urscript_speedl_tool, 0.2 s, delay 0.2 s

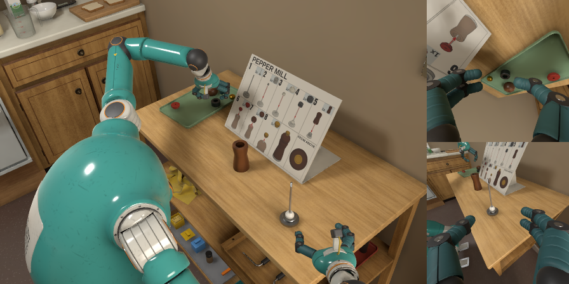R 189 802 598, -6 37 93, 100 0 6, 80, tips 0 -49 146, 12 48 147, -12 48 147. L -68 834 1281, 17 90 40, -98 12 15, 48, tips 0 33 130, 12 -32 131, -12 -32 130. Base. Camera 960, -5 64 77, 100 8 0

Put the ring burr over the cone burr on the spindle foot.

speedl(in_tool([0.000, 0.000, 0.000, 0.00, 0.00, 0.00]), a=5) # right
rq_move(93) # right
set_thumb([0.000, 0.000, 0.000]) # right
set_index([0.000, 0.000, 0.000]) # right
set_middle([0.000, 0.000, 0.000]) # right
speedl(in_tool([-0.139, 0.019, 0.196, -0.11, -0.03, -0.29]), a=5) # left
rq_move(157) # left
set_thumb([0.000, 0.000, 0.000]) # left
set_index([0.000, 0.000, 0.000]) # left
set_middle([0.000, 0.000, 0.000]) # left
set_base([0.000, 0.000, 0.00])
